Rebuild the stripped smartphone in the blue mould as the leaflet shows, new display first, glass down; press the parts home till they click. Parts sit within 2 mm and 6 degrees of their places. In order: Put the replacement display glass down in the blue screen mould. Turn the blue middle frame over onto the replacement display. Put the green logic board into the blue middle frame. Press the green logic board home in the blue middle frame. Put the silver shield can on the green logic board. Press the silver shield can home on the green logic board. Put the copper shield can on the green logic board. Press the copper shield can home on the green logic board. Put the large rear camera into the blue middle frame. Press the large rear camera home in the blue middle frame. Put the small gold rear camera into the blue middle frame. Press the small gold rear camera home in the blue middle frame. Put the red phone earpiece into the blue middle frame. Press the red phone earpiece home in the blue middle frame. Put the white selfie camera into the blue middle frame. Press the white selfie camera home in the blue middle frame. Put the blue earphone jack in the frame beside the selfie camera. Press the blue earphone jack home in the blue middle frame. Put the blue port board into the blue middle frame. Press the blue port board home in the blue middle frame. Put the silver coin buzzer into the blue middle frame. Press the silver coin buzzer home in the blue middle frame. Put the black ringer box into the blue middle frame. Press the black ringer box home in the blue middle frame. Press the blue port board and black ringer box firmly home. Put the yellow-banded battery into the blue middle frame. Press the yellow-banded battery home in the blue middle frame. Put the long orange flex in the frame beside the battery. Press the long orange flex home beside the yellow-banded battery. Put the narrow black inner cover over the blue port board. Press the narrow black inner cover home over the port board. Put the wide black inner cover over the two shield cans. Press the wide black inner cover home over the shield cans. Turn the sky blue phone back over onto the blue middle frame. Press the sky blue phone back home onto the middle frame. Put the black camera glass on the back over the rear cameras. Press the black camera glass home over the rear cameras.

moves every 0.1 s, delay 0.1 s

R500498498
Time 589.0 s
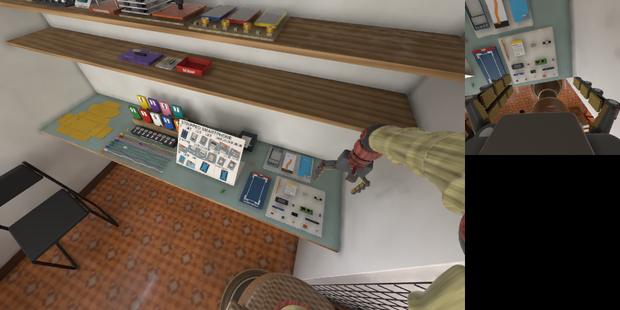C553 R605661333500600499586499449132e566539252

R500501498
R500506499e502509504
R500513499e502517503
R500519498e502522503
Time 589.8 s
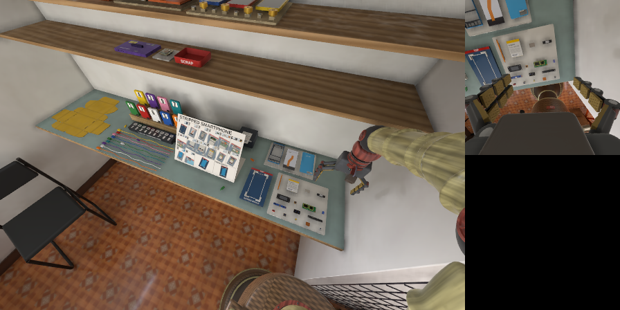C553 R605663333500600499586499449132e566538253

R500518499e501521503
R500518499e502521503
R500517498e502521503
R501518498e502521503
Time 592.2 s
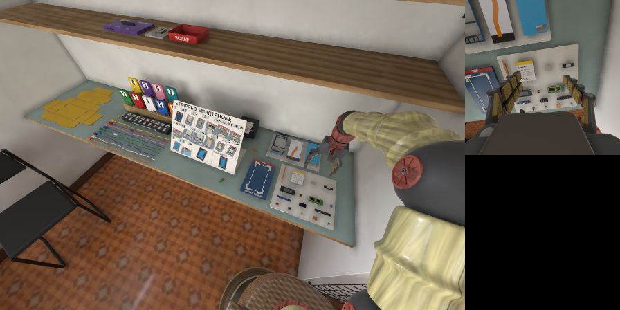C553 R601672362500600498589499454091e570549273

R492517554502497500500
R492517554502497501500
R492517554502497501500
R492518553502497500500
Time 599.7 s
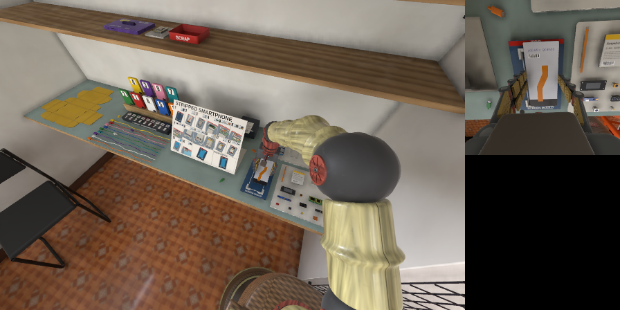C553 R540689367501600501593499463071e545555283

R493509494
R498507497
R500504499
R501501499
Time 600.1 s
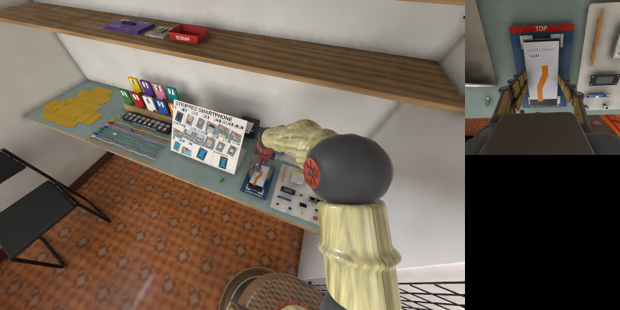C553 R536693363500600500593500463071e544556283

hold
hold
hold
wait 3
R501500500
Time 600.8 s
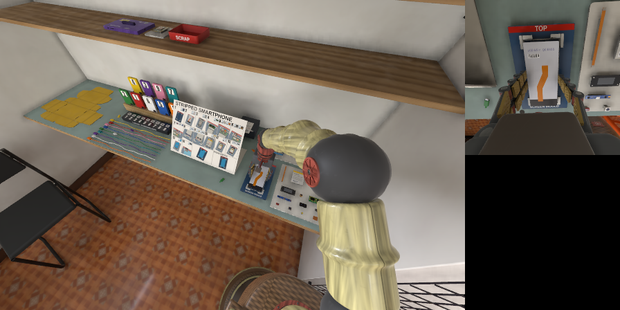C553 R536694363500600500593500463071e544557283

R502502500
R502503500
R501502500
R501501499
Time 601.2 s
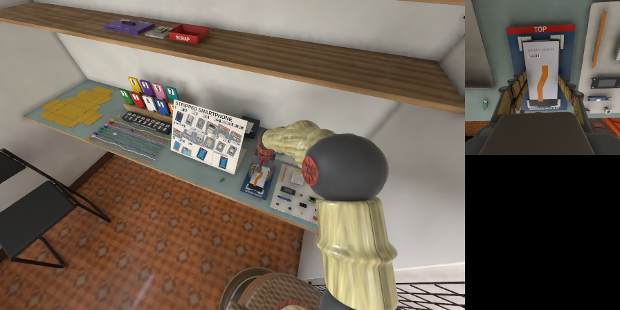C553 R536696364500600500593500463071e544557284

hold
R500499498
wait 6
R501498499
hold
hold
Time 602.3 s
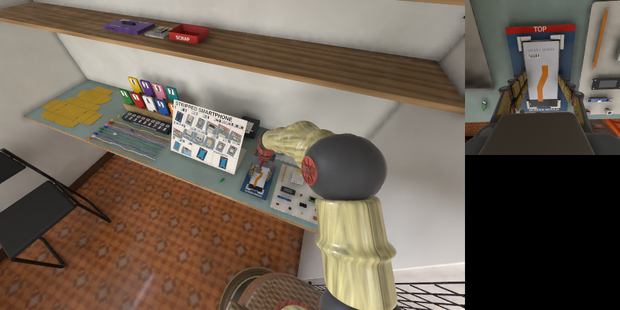C553 R536697364500600500593500463071e544558284

hold
hold
hold
hold
R500498499500500500507
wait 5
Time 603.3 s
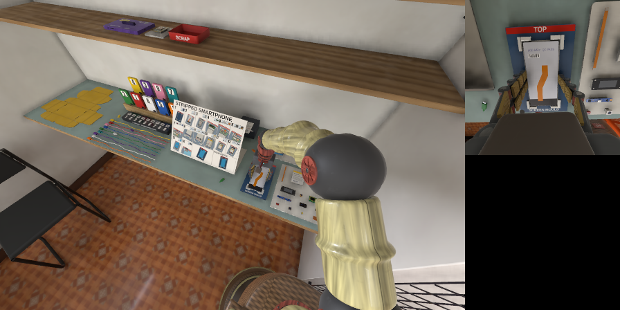C553 R536697364500600500593500463075e544558285

hold
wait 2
R501496499
R501493499
R500491499
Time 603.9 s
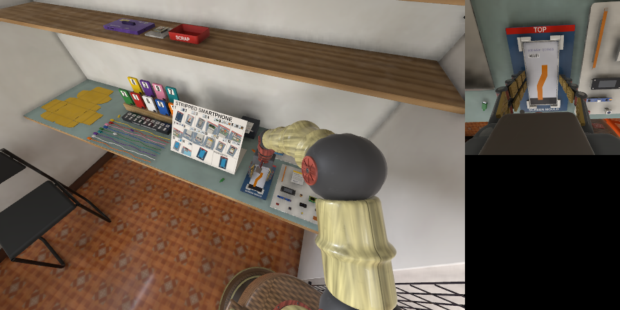C553 R536696364500600500593500463078e544558284

R500493498
hold
R500498499
hold
hold
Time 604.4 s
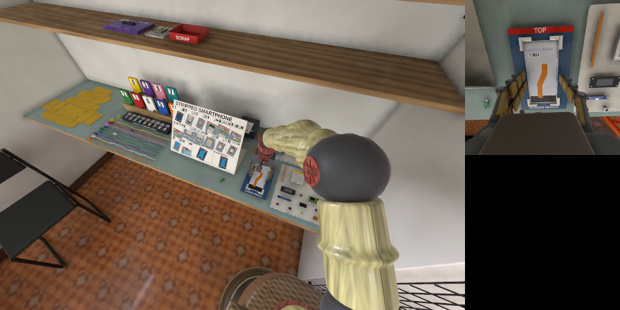C553 R536694364500600500593500463078e544557284

R500494499
R501490499500500500508
R504486503
R508485510
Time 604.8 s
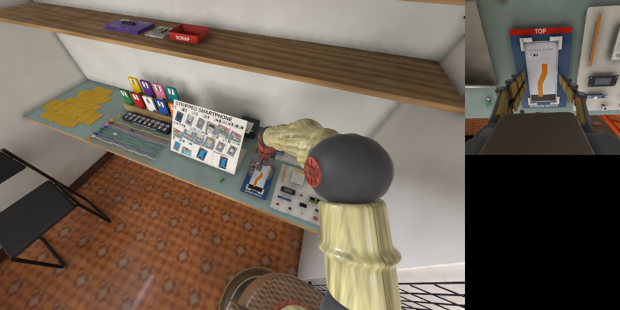C553 R537692364500600500593500463078e544556283

R515487522
R522491533
R529495544
R533497551501500500500
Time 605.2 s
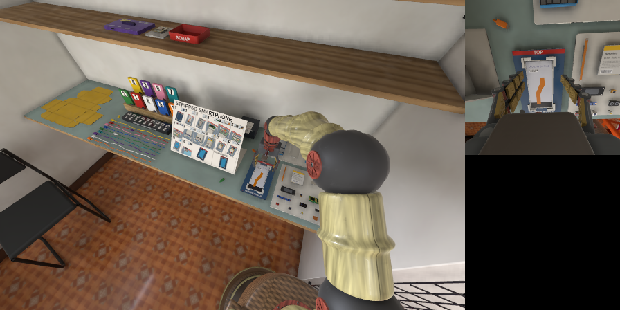C553 R544688376500600499593500463086e547559287

R535498553
R535498552
R534498552
R533498551
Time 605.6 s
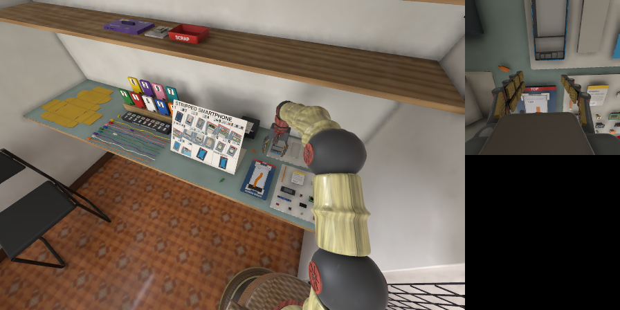C553 R559687400500600499593500463086e553572302

R529499544
R524500535
R517500525
R511501517
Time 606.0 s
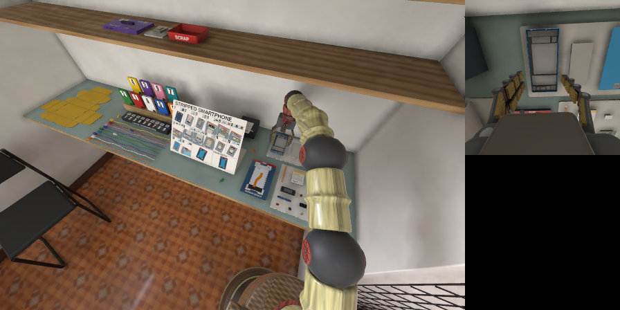C553 R570688418500600499593500463086e559591315

R506503508
R503505502
R501503499
R500501498
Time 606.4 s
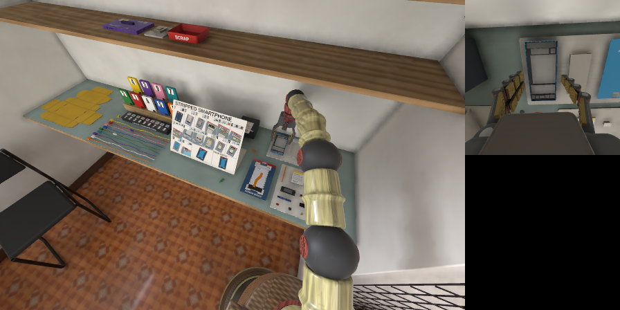C553 R572690422500600500593500463086e561598319

hold
hold
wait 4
R500503498
R500508498
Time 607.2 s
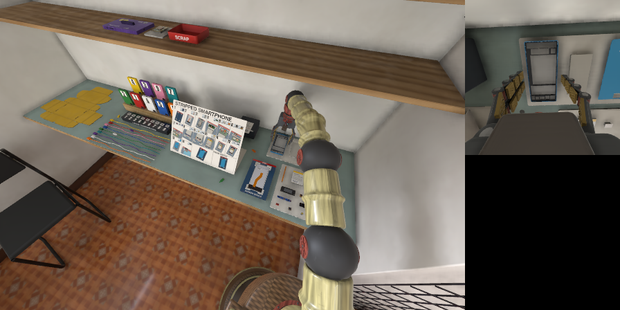C553 R572691422500600500593500463086e561598319

R501510498
R501507499
R500504498
R500502498
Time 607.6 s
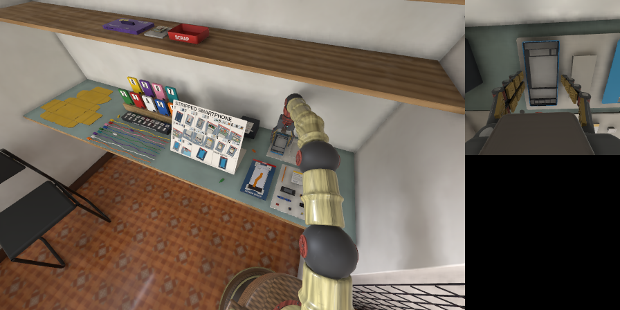C553 R572695422500600500593500463086e561601319

R500501498
hold
hold
hold
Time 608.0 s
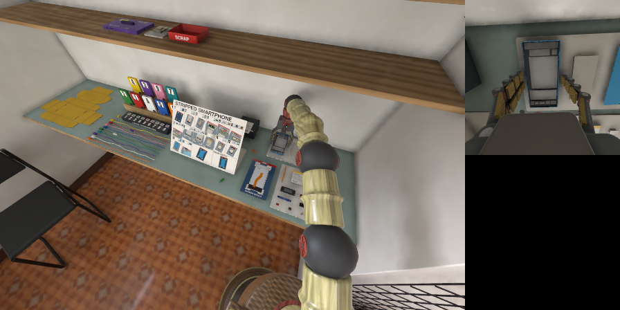C553 R572697422500600500593500463086e561601320

R500498498500500500486
hold
hold
hold
hold
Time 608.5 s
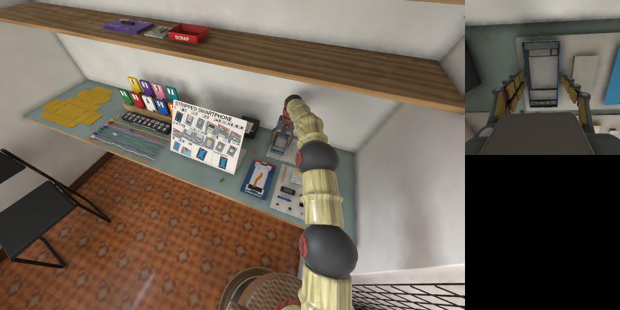C553 R572697422500600500593500463084e561601320

hold
hold
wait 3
R500494498
R500490497
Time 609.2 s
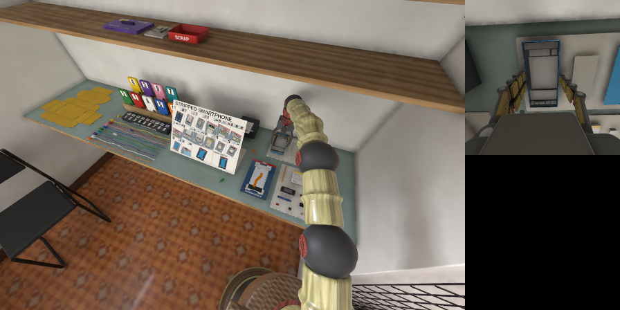C553 R572697422500600500593500463075e561601320

R498484495500493500500
R496481491500486500500
R492482485500481500500
R488486479500477500500
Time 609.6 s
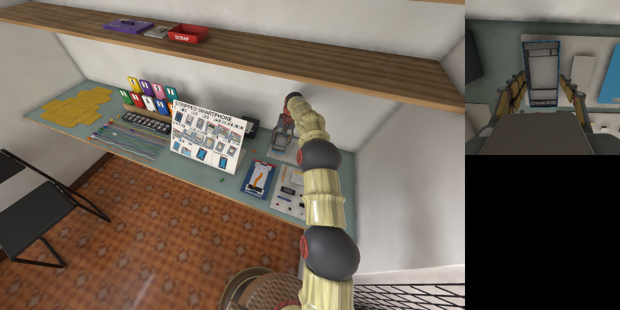C553 R571691420500600500596500472075e560597318

R486490477500473500500
R486493477500470500500
R486496476500468500500
R487497476500466500500
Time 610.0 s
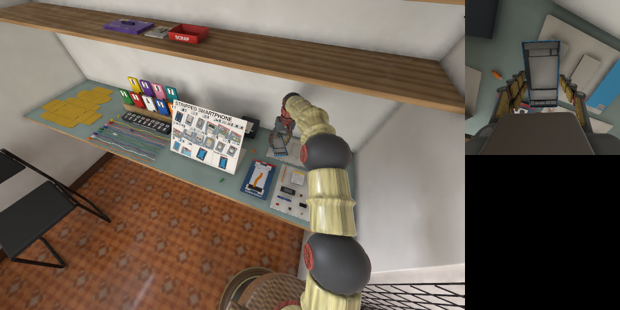C553 R566688412500600500599500513075e558584311

R487498476500464500500
R486498476499463500500
R486498477500461500500
R486498477500460500500
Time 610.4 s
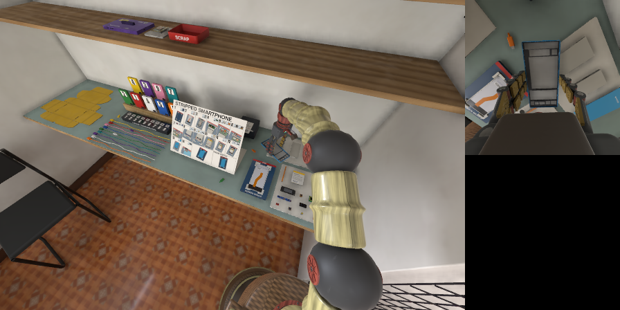C553 R560688402500600500578500562075e555575305

R486497476500460500500
R486497476500459500500
R486498476500459500500
R486498476500460499500
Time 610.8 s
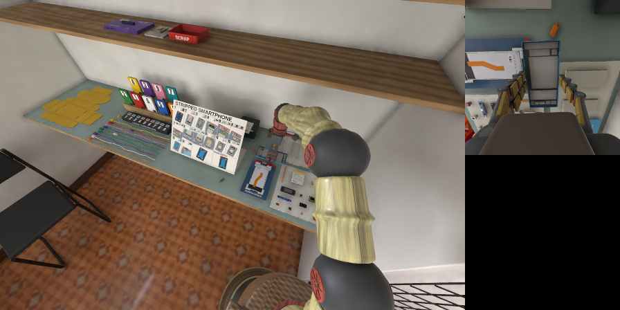C553 R554687392500600500528500596075e552568298

R486498477500461499500
R486498476499462500500
R487498476499463500500
R487498477500464500500
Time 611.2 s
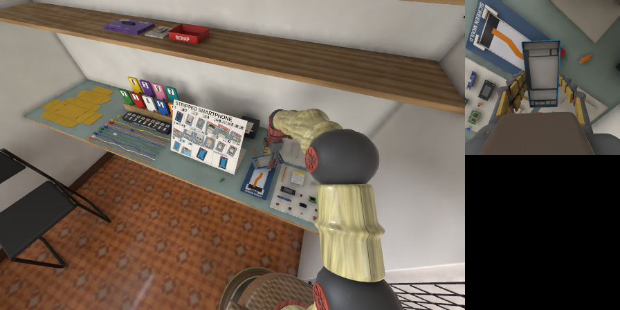C553 R548688382501600500468500595075e549563292

R486499476500467500500
R485499476500470500500
R486500477500473500500
R487502478499475500500
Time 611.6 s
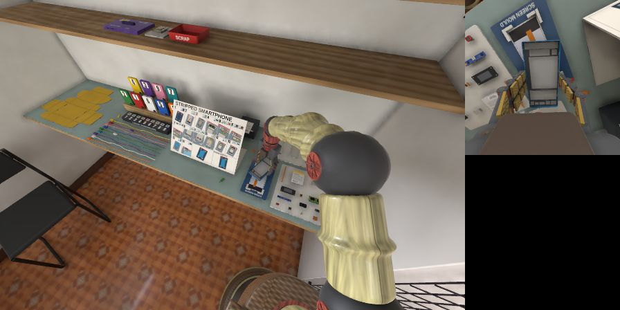C553 R541688372501600500426500567075e546558285

R489505481499479501500
R492508485500483501500
R496509491500490500500
R499507496
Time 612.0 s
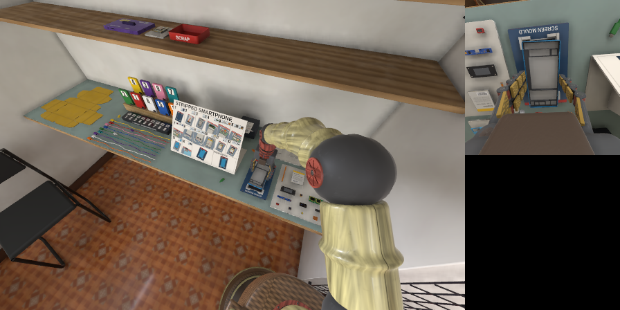C553 R537691365500600500408500540075e544556282

R500503499
R500501499
hold
hold
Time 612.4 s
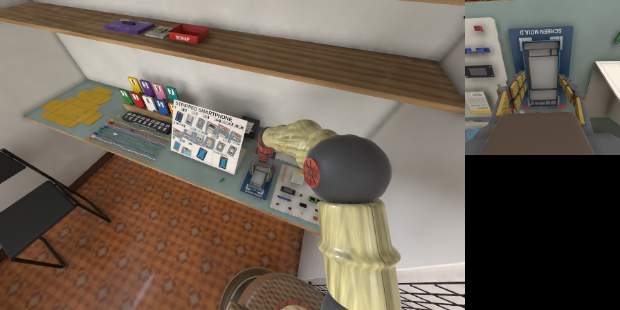C553 R536693364500600499407501537075e544557283

hold
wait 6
R500501499
R501504499
R501504499
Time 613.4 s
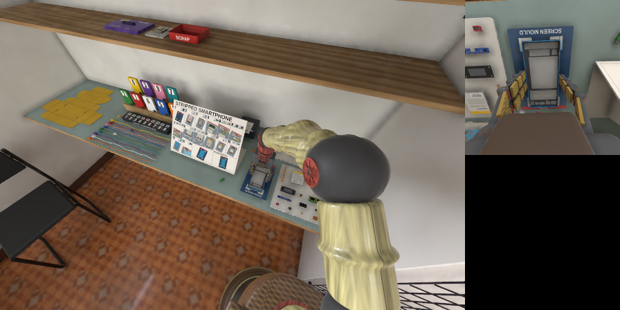C553 R536694364500600499407501537075e544557283

R500502499
R500501499
R500501498
hold
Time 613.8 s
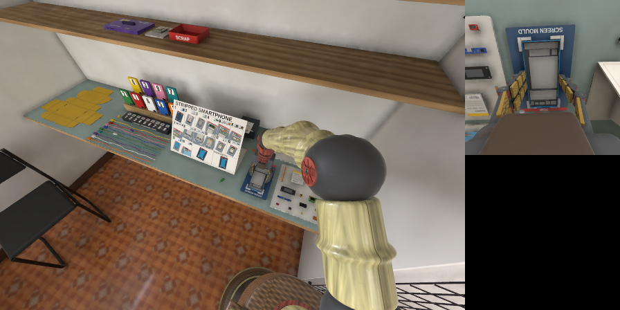C553 R536696364500600499407501537075e544558284

hold
R501498499
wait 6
R500498499501500500510
R500498499501500500507
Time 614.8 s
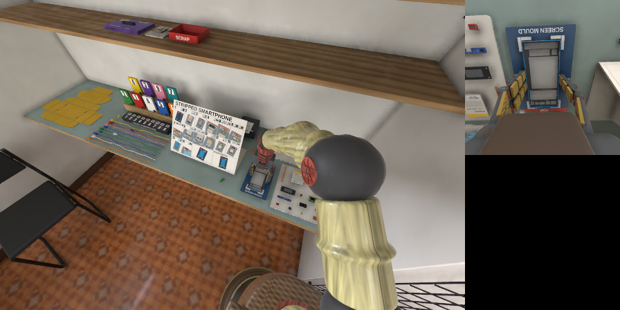C553 R536696364500600500407500537075e544558284

hold
hold
hold
hold
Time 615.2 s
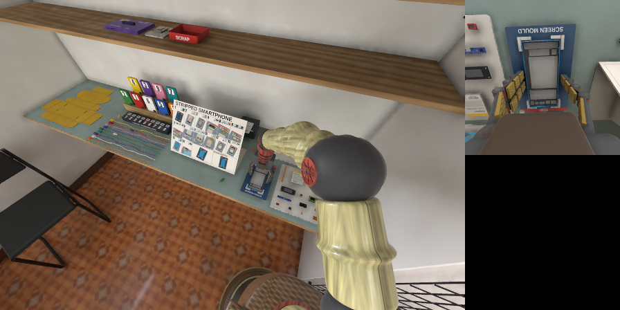C553 R536696364500600500407500537084e544558284

R500497498
R500495498
R500493499
R501492499
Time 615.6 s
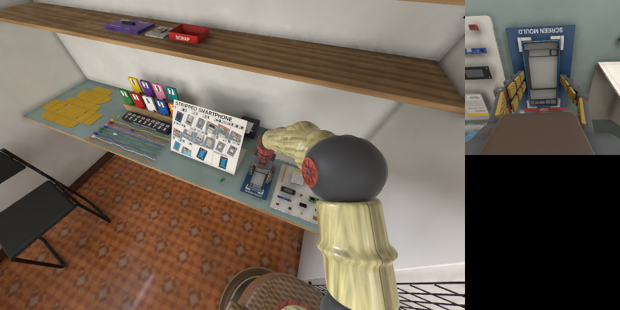C553 R536696364500600500407500537082e544558284

R501494499
R500496499
hold
hold
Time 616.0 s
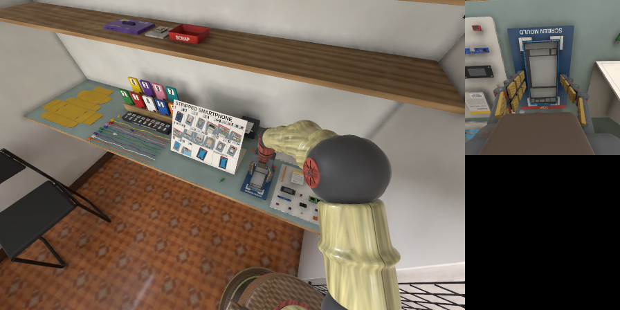C553 R536694364500600500407500537082e544557283

hold
R501495498
R501491498500501500460
R506486496500507500460
R512485493500513500460
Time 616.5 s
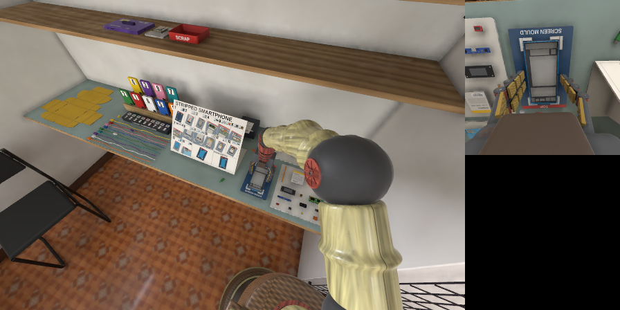C553 R536693364500600500407500538082e544556282

R525486487500519501500
R536490480500523501461
R544494476500526500500
R547497475499529499500
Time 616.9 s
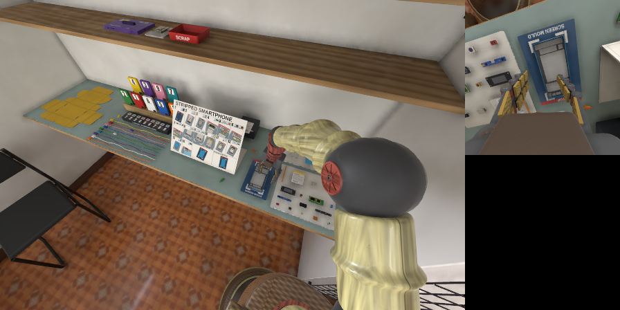C553 R547688359499600501421499561063e549552276

R547499475499531500500
R547499475499533500500
R548499474499533499500
R548498474500532499500
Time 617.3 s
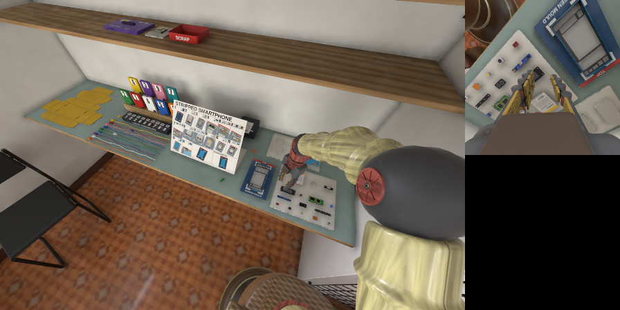C553 R567687349499600500457500590040e557549270

R548498475500532499500
R548499475499531499500
R544499477499527499500
R538499480500524499500
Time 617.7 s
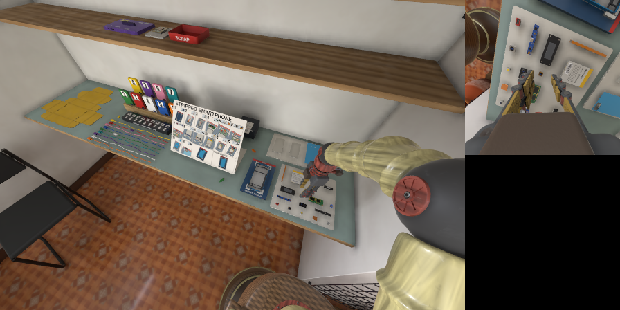C553 R587687338499600500504500600040e565547264

R529499484500521499500
R520500489499516499500
R511503494499509499500
R504505497
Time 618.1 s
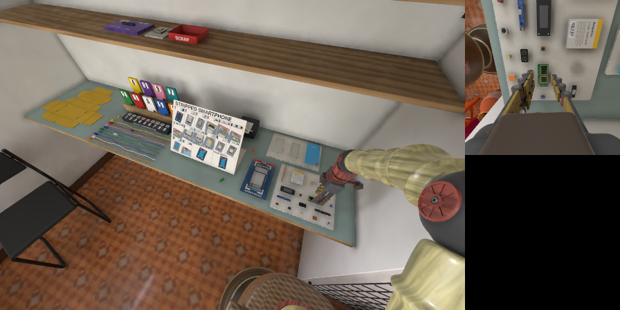C553 R600688332500600500535500594040e569547262

R501504499
hold
R500499499
hold
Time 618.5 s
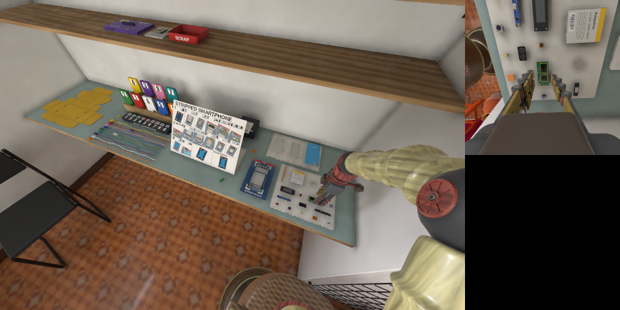C553 R601690331500600500538500593040e570547263

hold
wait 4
R500505499
R500511500
R500512500
